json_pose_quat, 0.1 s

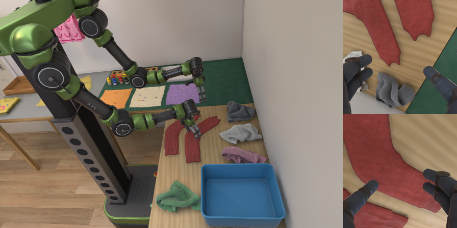R 524 19 68, 17 -6 -98, 63 -76 15, 70, tips 0 -43 146, 12 44 147, -12 44 147. L 582 241 157, 11 -25 -96, -20 94 -26, 80, tips 0 46 146, 12 -51 147, -12 -51 147. Base. Camera 651 -893 1062, -18 73 -66, 98 9 -17
{"right": {"position": [0.524, 0.019, 0.068], "rotation": [0.056, 0.935, 0.343, 0.069], "gripper": 0.070, "thumb": [0.000, -0.043, 0.146], "index": [0.012, 0.044, 0.147], "middle": [-0.012, 0.044, 0.147]}, "left": {"position": [0.582, 0.241, 0.157], "rotation": [0.040, -0.106, 0.985, -0.130], "gripper": 0.080, "thumb": [0.000, 0.046, 0.146], "index": [0.012, -0.051, 0.147], "middle": [-0.012, -0.051, 0.147]}, "base": [0.000, 0.000, 0.000]}

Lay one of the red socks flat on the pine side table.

{"right": {"position": [0.503, 0.005, 0.061], "rotation": [0.052, 0.955, 0.285, 0.062], "gripper": 0.075, "thumb": [0.000, -0.046, 0.145], "index": [0.012, 0.046, 0.147], "middle": [-0.012, 0.046, 0.147]}, "left": {"position": [0.567, 0.240, 0.148], "rotation": [0.033, -0.018, 0.993, -0.109], "gripper": 0.078, "thumb": [0.000, 0.048, 0.146], "index": [0.012, -0.047, 0.147], "middle": [-0.012, -0.047, 0.147]}, "base": [0.000, 0.000, 0.001]}
